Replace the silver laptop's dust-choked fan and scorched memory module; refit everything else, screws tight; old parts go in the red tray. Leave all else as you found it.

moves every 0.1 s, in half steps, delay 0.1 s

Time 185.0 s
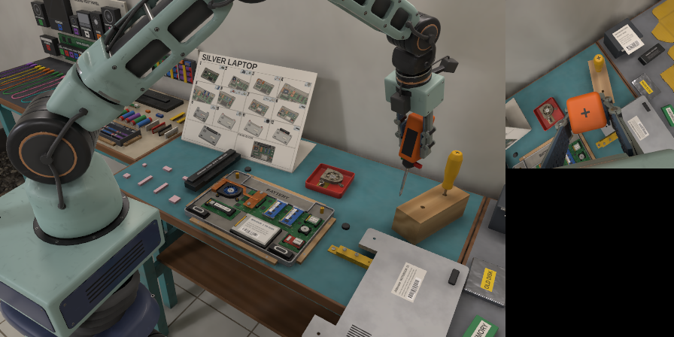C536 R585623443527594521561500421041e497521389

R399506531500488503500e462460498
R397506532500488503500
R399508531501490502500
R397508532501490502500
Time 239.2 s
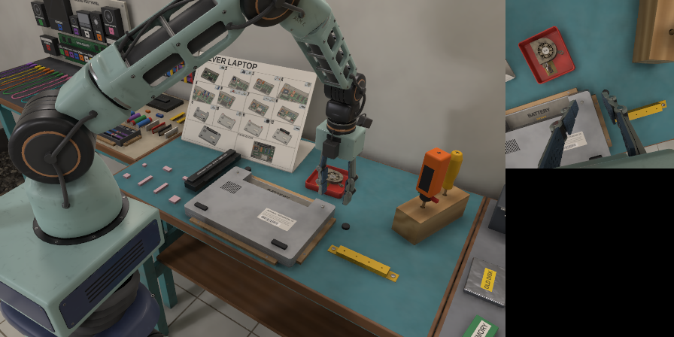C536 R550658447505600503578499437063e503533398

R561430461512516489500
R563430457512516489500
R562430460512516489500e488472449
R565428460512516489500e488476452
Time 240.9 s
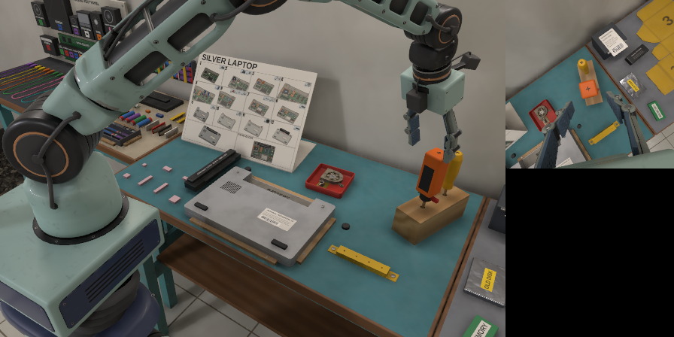C536 R592617433528594519556500417074e500524379

hold
R497504500
R494510499500498503500e496498518
R492514499498498504500e493496535
R493512500498500504500e491494541
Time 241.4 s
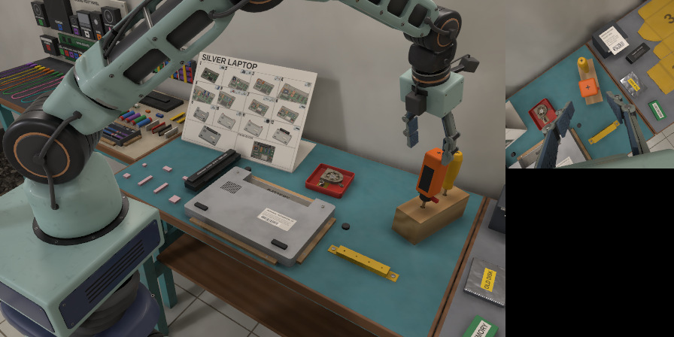C536 R591619432527594519557501418074e500523380

R497506500e487492544
R502498499499500498500e486492545
R506492498e483492542
R509488499499502496500e486492535
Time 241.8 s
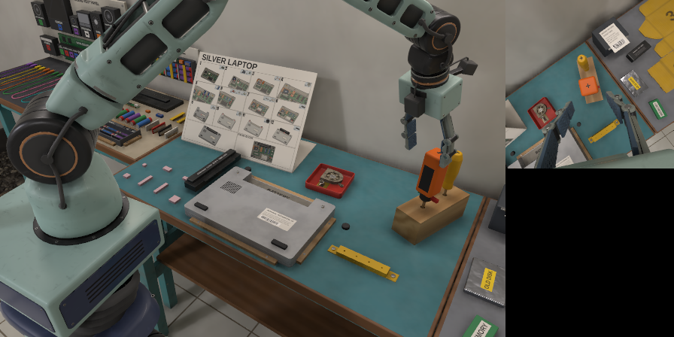C536 R591620433526595519557501418074e497522389

R510486500501502494500e488492524
R504492499e492496513
hold
R500500500
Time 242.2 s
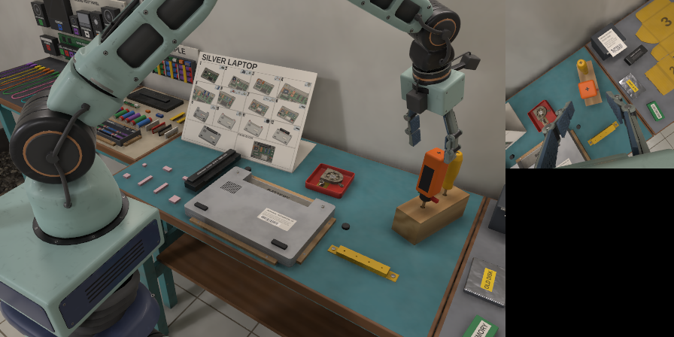C536 R592617433528594519556500417074e495520395

hold
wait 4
R506520505
R514544512
R520574518
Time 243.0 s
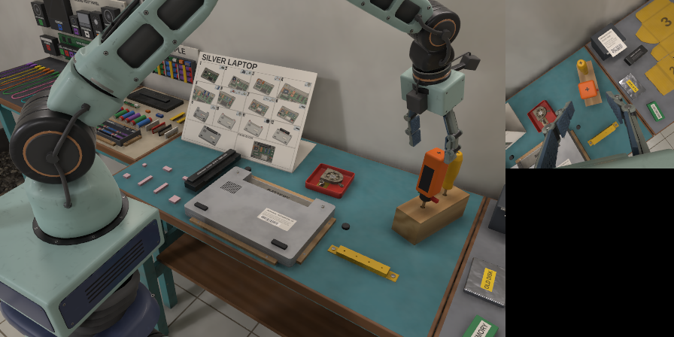C536 R592619433529594519556500417074e495522395

R524590520501500502486
R526586518
R521570515
R513550511
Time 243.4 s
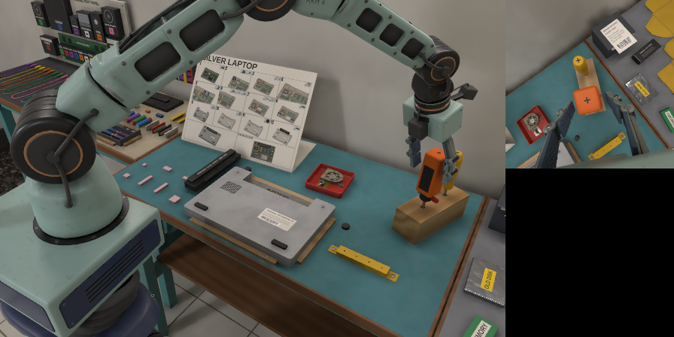C536 R598636437527594519556501417067e503534398

R510534507
R505516504
hold
R500498500
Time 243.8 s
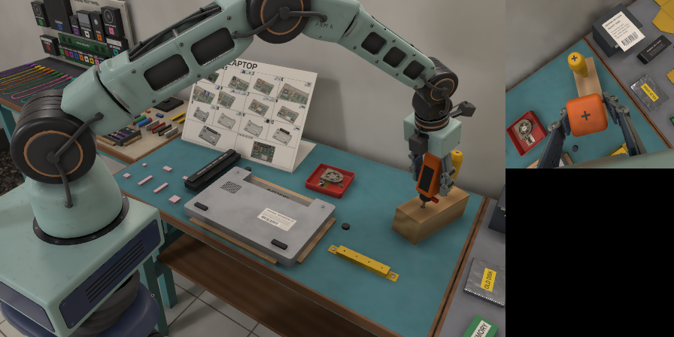C536 R600644439527594519556501417060e506540400

R500500500499500498460
R500502500500500500460
R500500500500500500460
R502498499500500500460
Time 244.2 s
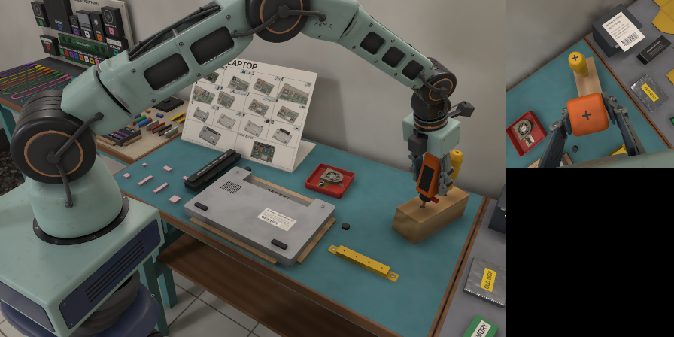C536 R600644439528594519556500417055e506540400

R500500500500500500490
R500500500500500500490
R500500500500500500490
hold
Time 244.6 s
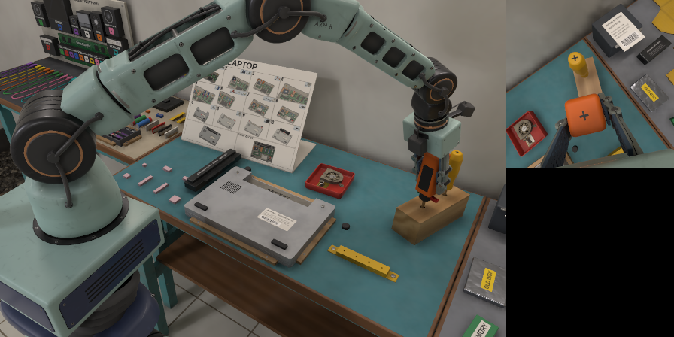C536 R600644439528594519556500417041e506540400

hold
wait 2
R500480500
R500456500
R500424500
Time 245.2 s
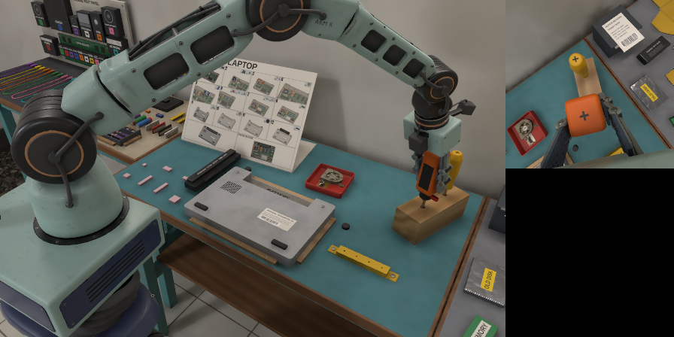C536 R600642439528594519556500417041e506540400

R498410501
R492416503
R480436510
R452464522500496500500
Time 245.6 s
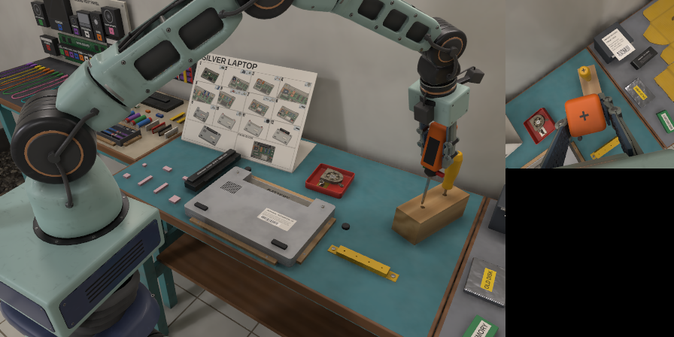C536 R599625439528594519556500417041e502532399

R426488534500492500500
R410500543500492500500
R404504545500492500500
R402504546498490501500
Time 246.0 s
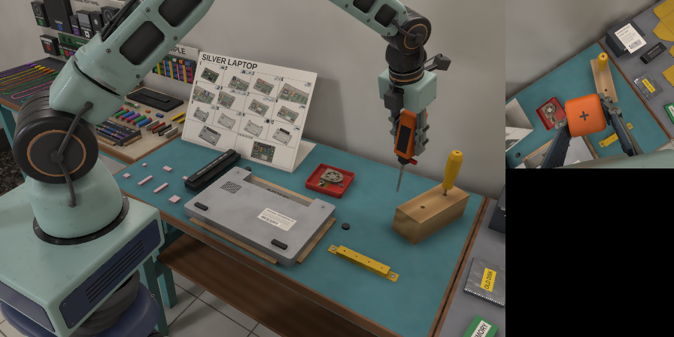C536 R585622446528594521560500420041e493521401

R403504543500490503500
R401504544500492503500
R401504544501492502500
R406502544500490500500
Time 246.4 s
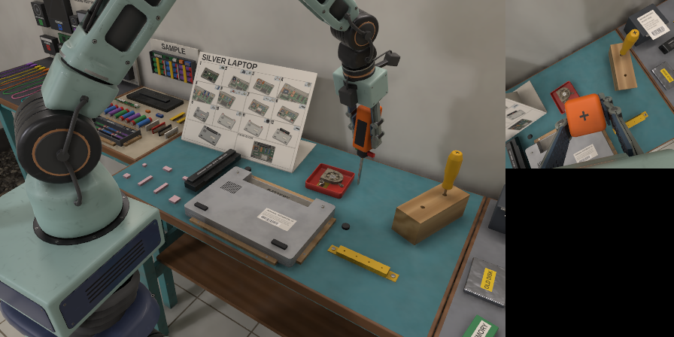C536 R561624457526594522565500424041e482512403

R404504545498490501500
R406502544500492503500
R404504545500492503500
R401504544500490500500
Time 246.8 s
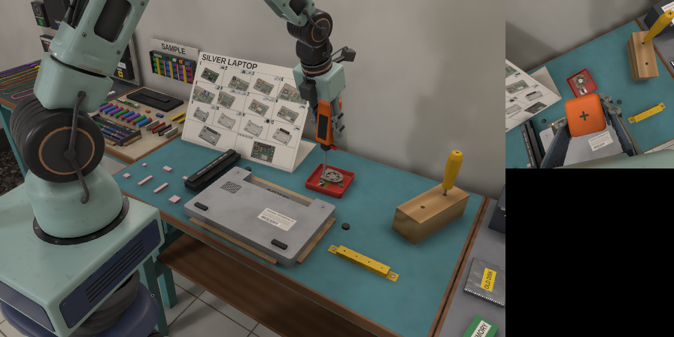C536 R540625466524594524570500429041e471506407

R404504545500490500500
R406502544500490503500
R406504544500490503500
R402504546500492500500
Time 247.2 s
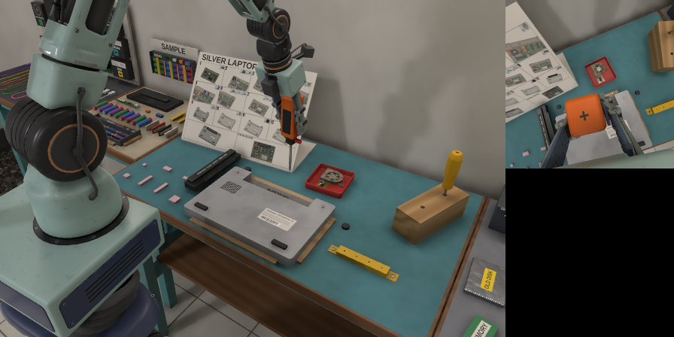C536 R522627475522594525575500434041e462503410

R401504544500492500500
R406504544501490502500
R407504543501490502500
R420512536498492501500
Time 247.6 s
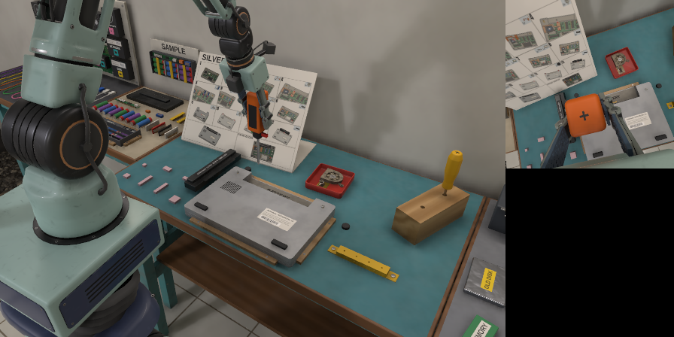C536 R498628486520594527580500440041e452501414

R434520531498494501500
R463526517
R485524506
R496514501
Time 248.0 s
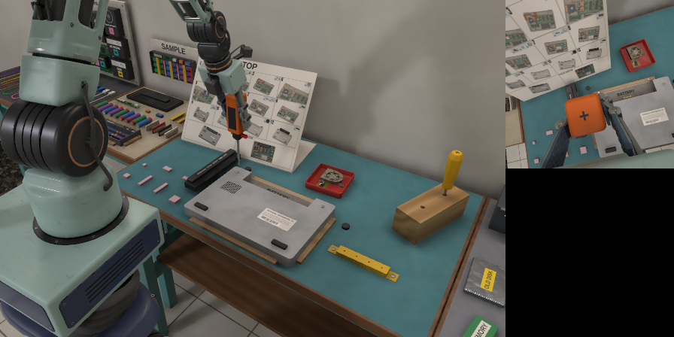C536 R486633491519594527582500442041e446503420

hold
hold
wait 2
R498506497
R495512496500500497500
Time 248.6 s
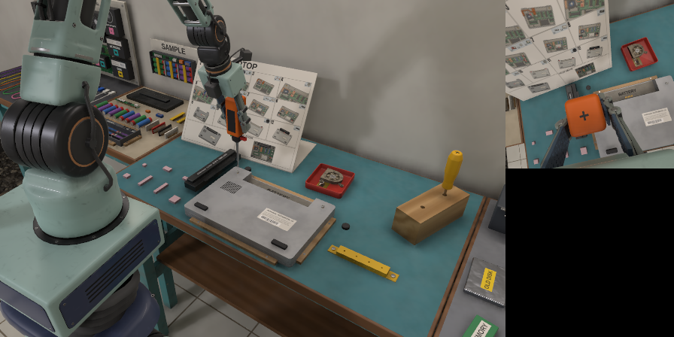C536 R486634491519594527582501442041e446503421

R495518496
R496518498
R499516498
R500514500
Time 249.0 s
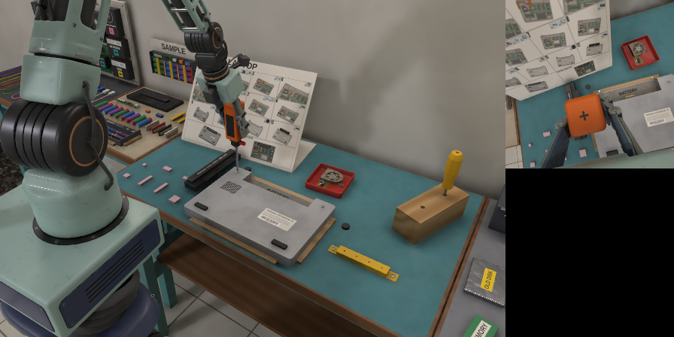C536 R485638491520594527582500442041e446505423

R500516500
hold
hold
hold
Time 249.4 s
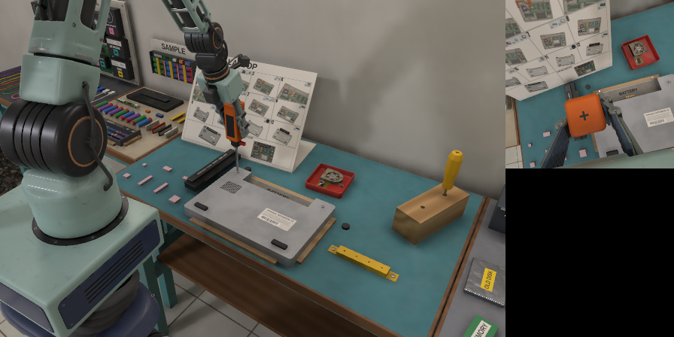C536 R485638491520594527582500442041e446505424

hold
hold
hold
hold
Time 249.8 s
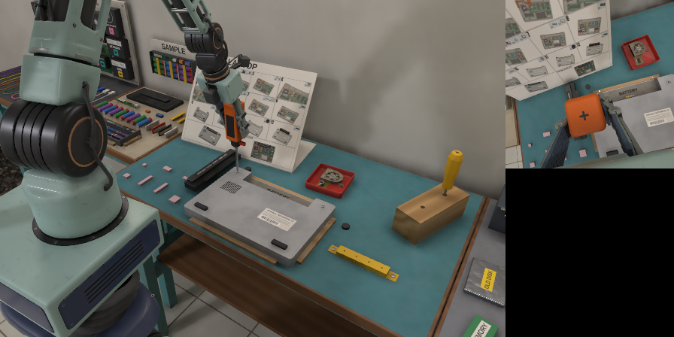C536 R485638491520594527582500442041e446505424

hold
hold
hold
hold
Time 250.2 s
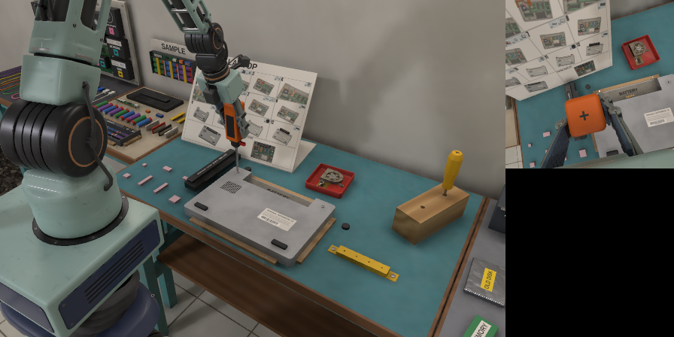C536 R485638491520594527582500442041e446505424

hold
hold
hold
hold
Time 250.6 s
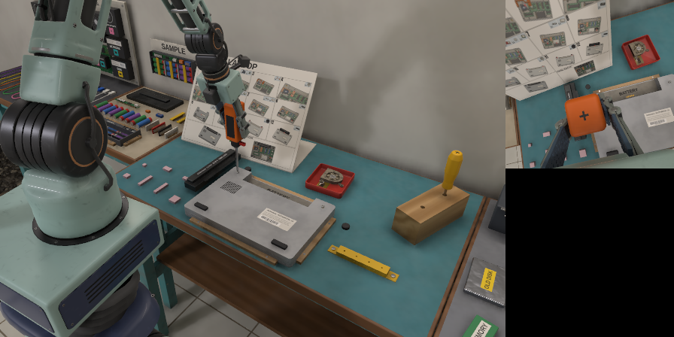C536 R485638491520594527582500442041e446505424

hold
hold
hold
hold
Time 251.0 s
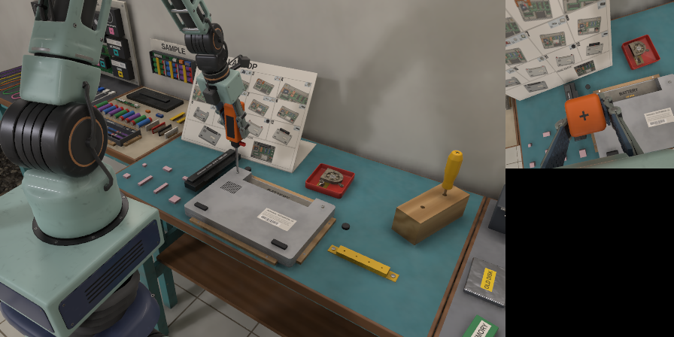C536 R485638491520594527582500442041e446505424

hold
hold
hold
hold
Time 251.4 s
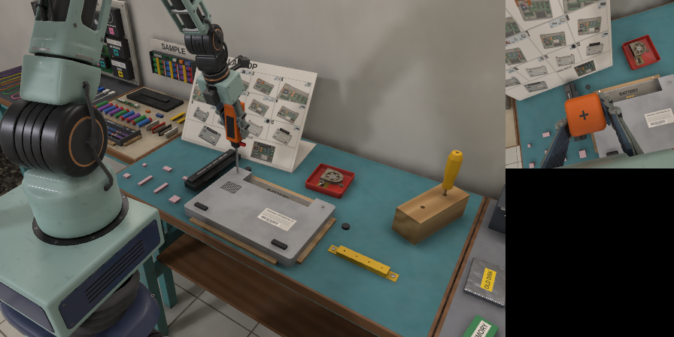C536 R485639491520594528582500443041e446505424

hold
hold
hold
hold
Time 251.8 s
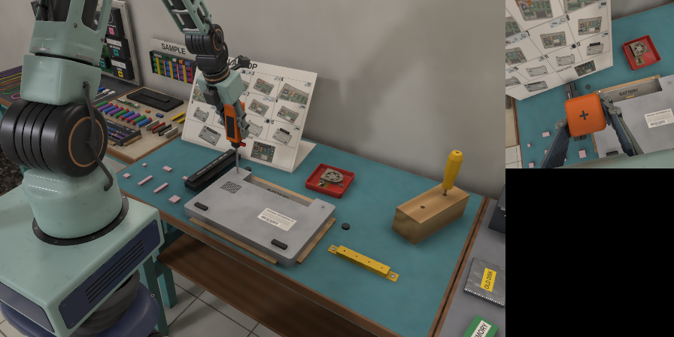C536 R486639491519594528582500443041e446505424

hold
hold
R499510498500504500500
hold
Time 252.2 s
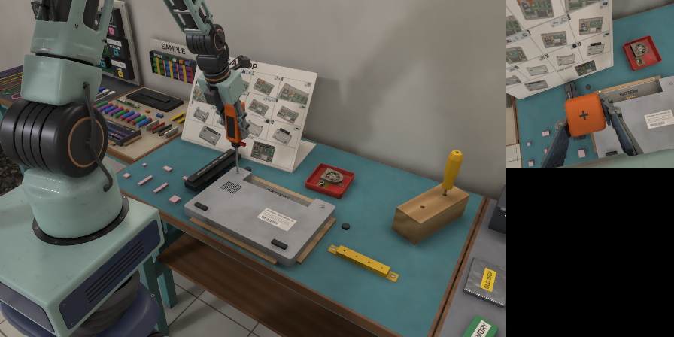C536 R486639491519594528583500444041e447505423

hold
hold
hold
hold
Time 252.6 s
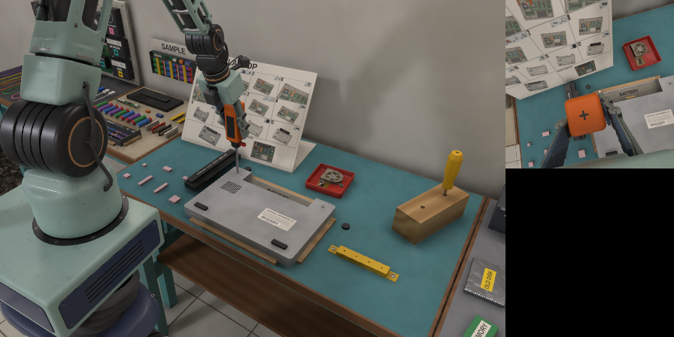C536 R485639491519594528583500444041e446505423

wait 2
R499506498500498500500
R500498500500492500500
R500486500498492501500
R500474500
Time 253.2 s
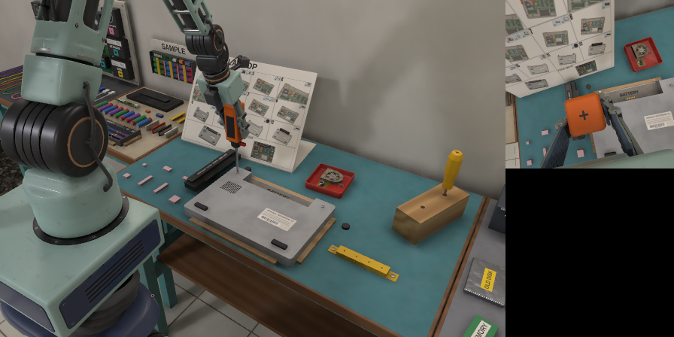C536 R485638491518594528585500447041e447505423

R500468500500504500500
R503468498502510499500
R516468488500510500500
R534468475
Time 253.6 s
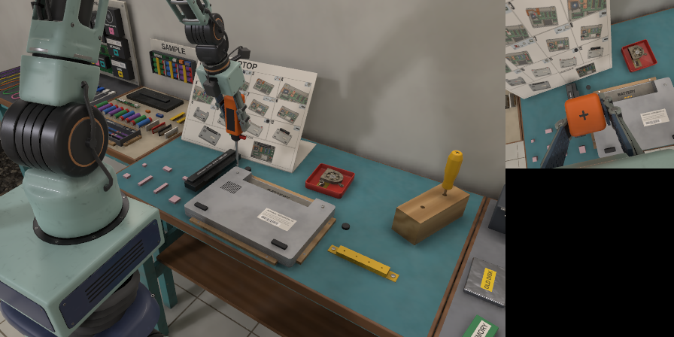C536 R486633491519594528583500444041e446502419

R559480459
R579492445
R585500441
R585498441
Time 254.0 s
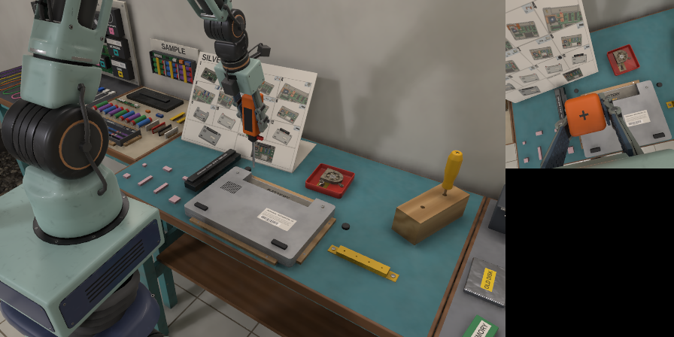C536 R500629481519594527582500443041e451500413

R585498441
R585498441
R585500441
R583500440
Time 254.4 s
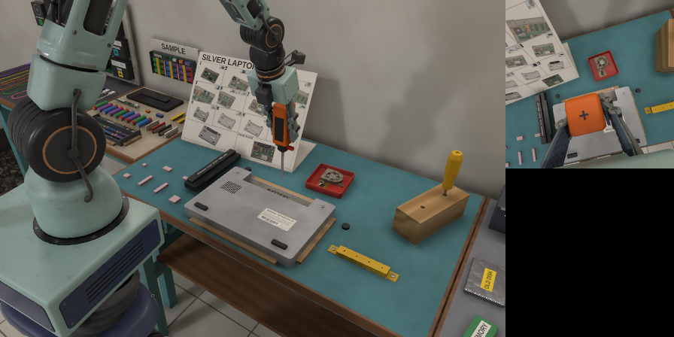C536 R517629469519594527582500443041e462501405

R585498441
R584500442502502499500
R573508447
R557516459
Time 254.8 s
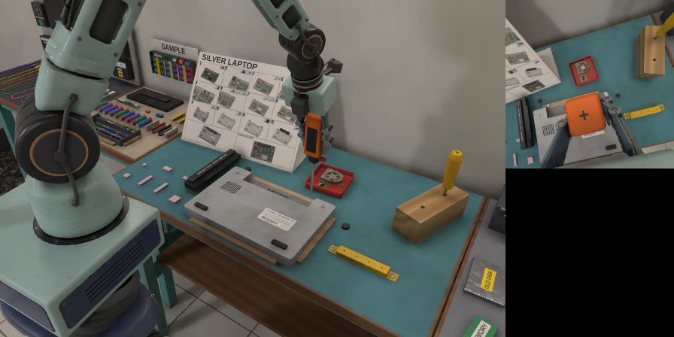C536 R537629455519594528582500442041e473503397

R532522477499500498500
R511524492
R502514499
hold
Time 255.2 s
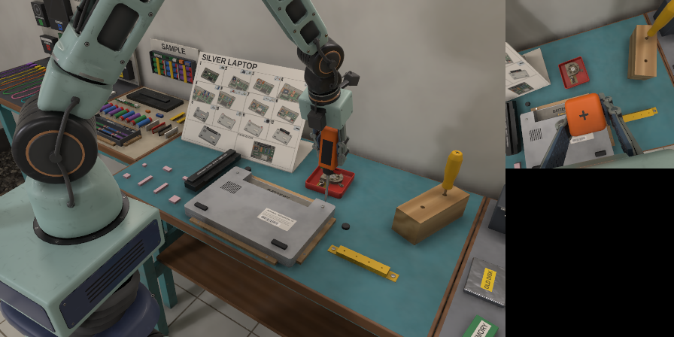C536 R543634451520594527582500442041e479507395

hold
hold
hold
R496510501
R491520501
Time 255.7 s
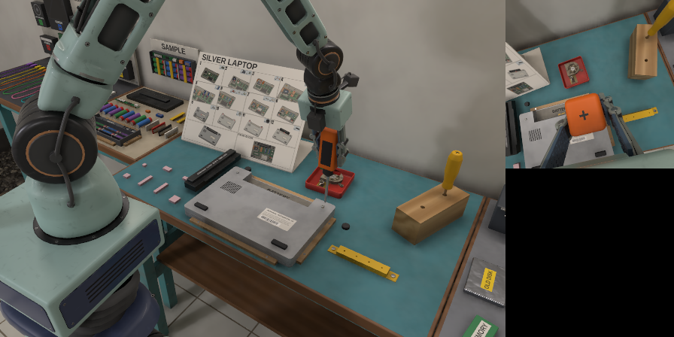C536 R543635451520594527582499442041e480507395

R493526500501500502500
R497522500
R499516498
hold
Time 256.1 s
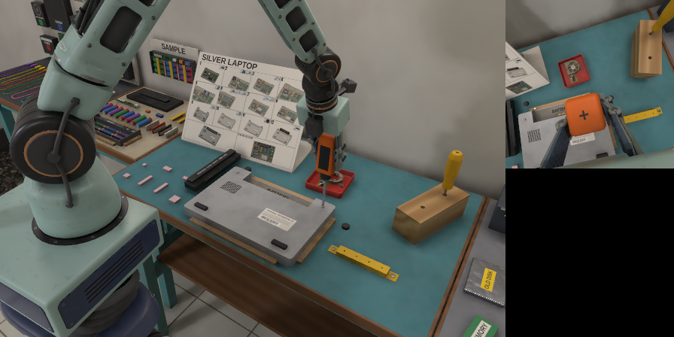C536 R542638451519594528582500442041e482509396

hold
hold
hold
hold
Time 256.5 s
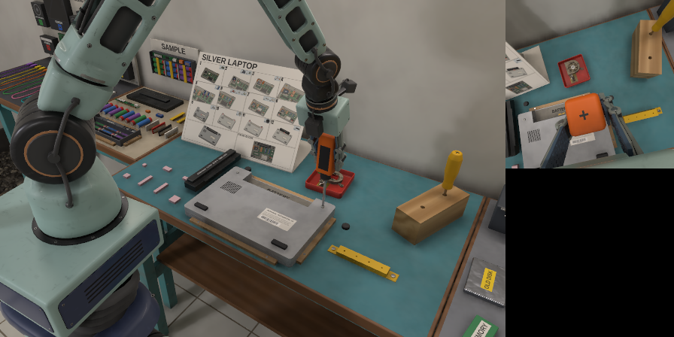C536 R542638451519594528582500442041e482509396

hold
hold
hold
hold
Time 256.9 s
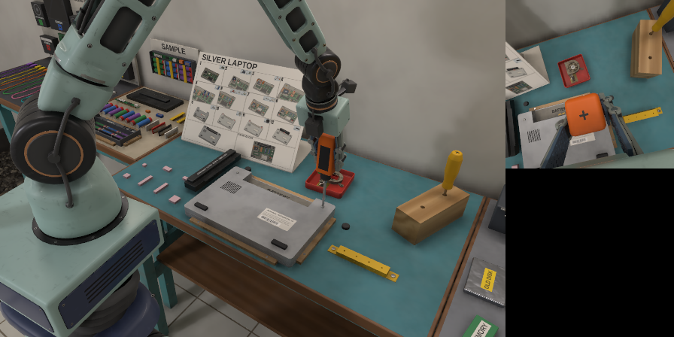C536 R542638451519594528582500442041e482509396

hold
hold
hold
hold
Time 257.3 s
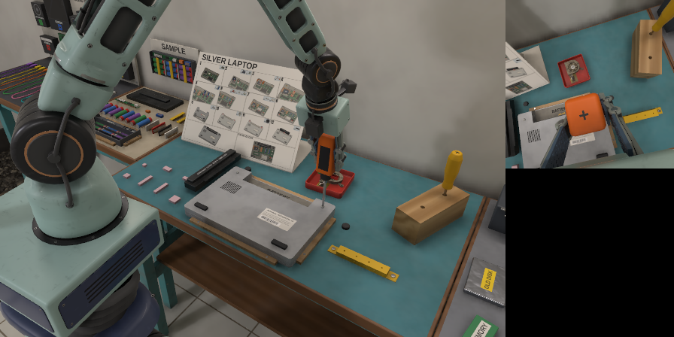C536 R542638451519594528582500442041e482509396

hold
hold
hold
hold
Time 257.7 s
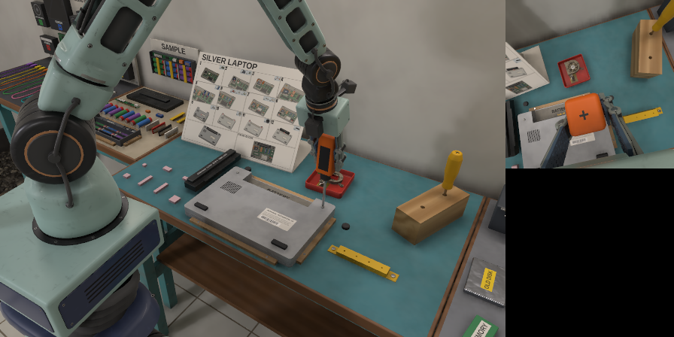C536 R542638451519594528582500442041e482509396

hold
hold
hold
hold
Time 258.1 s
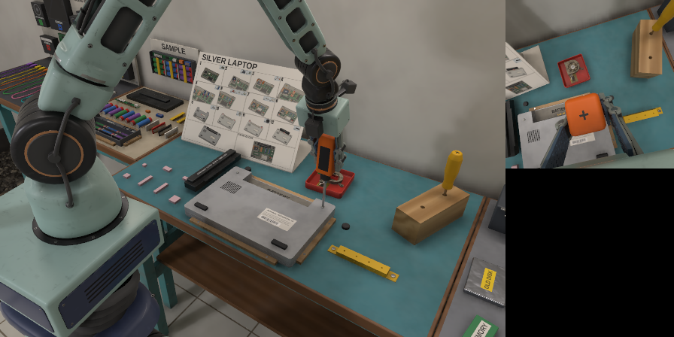C536 R542638451519594528582500442041e482509396

hold
hold
hold
hold
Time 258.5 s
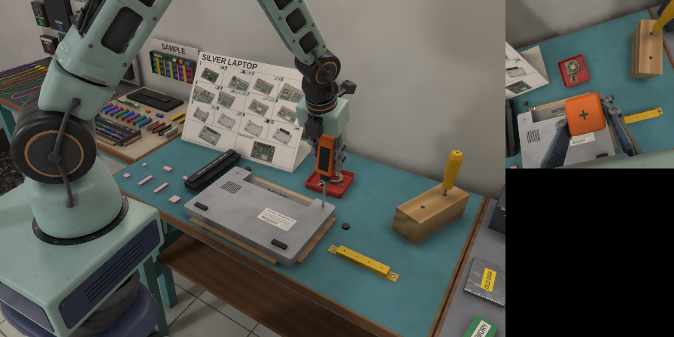C536 R542639451519594528582500442041e482509396

hold
hold
hold
hold
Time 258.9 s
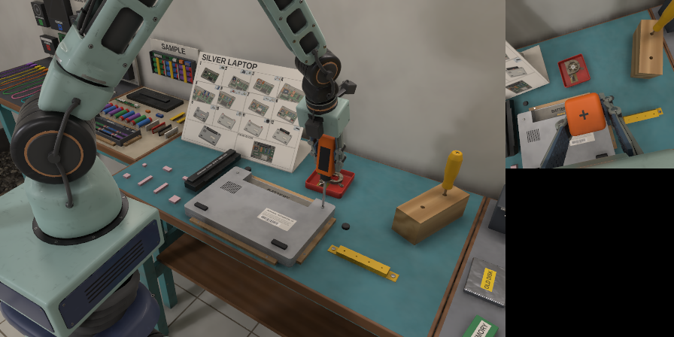C536 R542639451519594528582500443041e482509395

hold
hold
hold
hold
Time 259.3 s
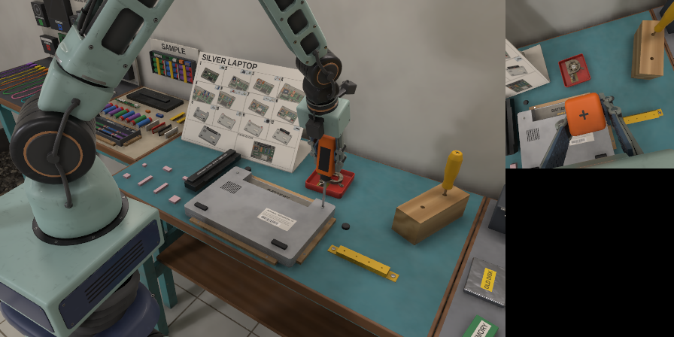C536 R542639451519594529583501444041e483509395

hold
hold
hold
hold
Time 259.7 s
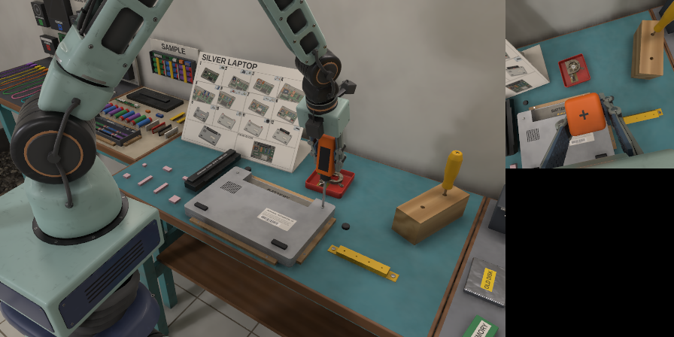C536 R542639451519594528583500444041e482509395

hold
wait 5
R499506498500498500500
R500498500500494500500
R500486500498492501500
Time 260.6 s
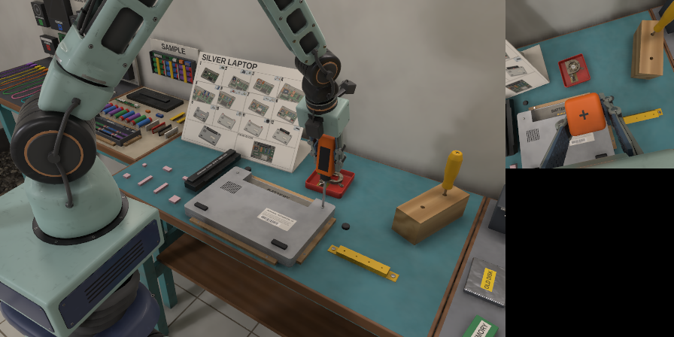C536 R542639451519594528583500444041e482509395

R500472500
R503466498500504500500
R515468497502512499500
R541472492500510500500
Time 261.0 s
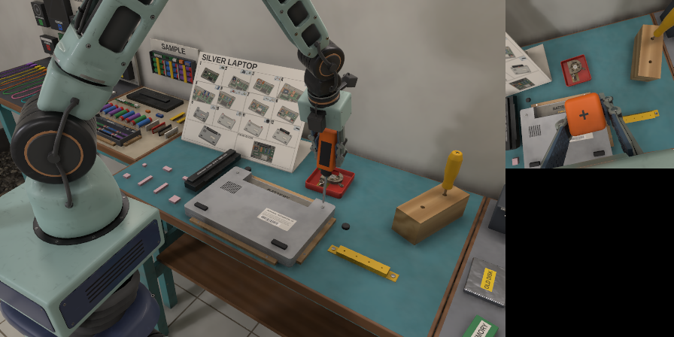C536 R543634451518594528584500446041e480507394

R570472484
R589472480
R600472477
R598474478
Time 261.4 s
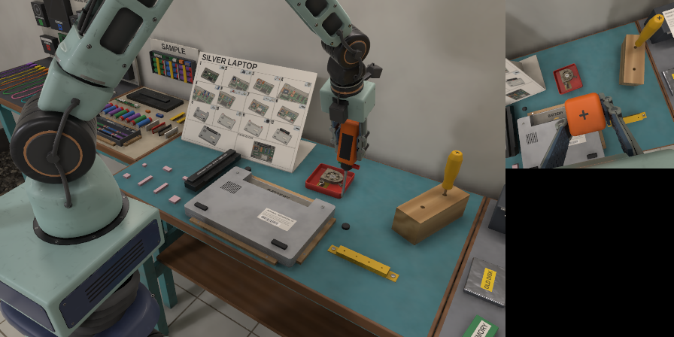C536 R556628448519594527581500442041e484510393

R598476478
R585482481500506497500
R574488483500514497500
R571494486500524497500
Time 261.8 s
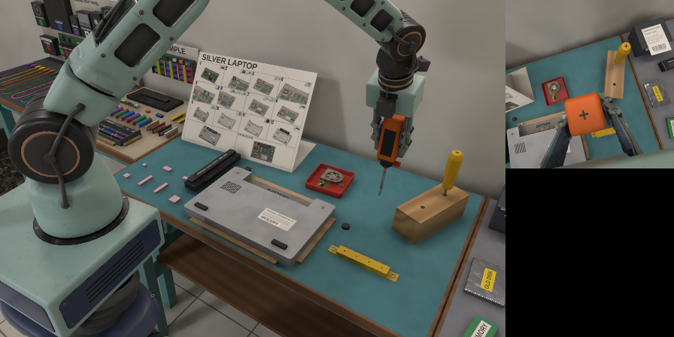C536 R577623444519595527581501441041e493518391

R577498484500534497500
R574502483500536497500
R565502485500532497500
R547500490500522497500
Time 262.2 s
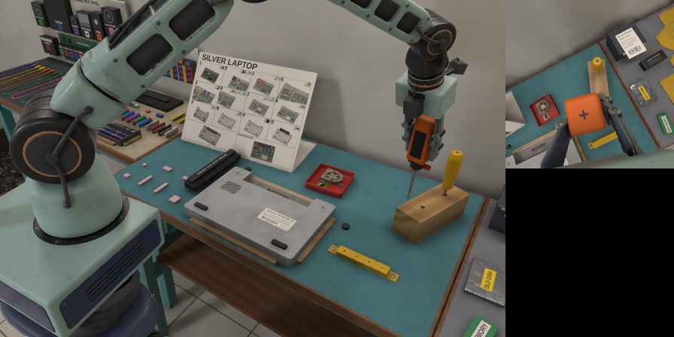C536 R593623440525594522565500424041e499526396

R530500493500514500500
R512498496500506500500
hold
hold
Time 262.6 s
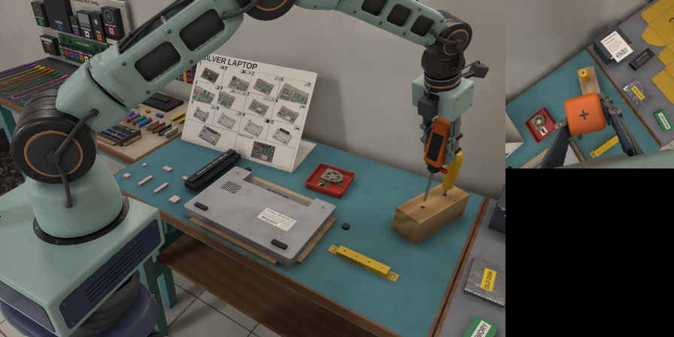C536 R600623438527594519556500417041e502532398

hold
hold
R500512500
R500524503
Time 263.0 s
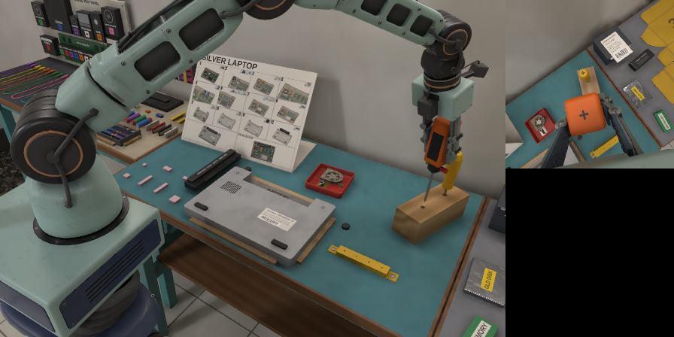C536 R600623438528594519556500417041e502531398

R500530503
R498530501500502497500
R499538498
R499548498500500500500
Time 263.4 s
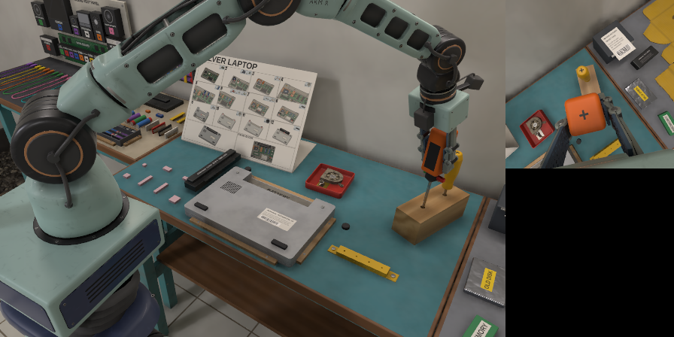C536 R600631439529594519556500417041e503534399

R500554500
R500552500
R497540500
R497522500
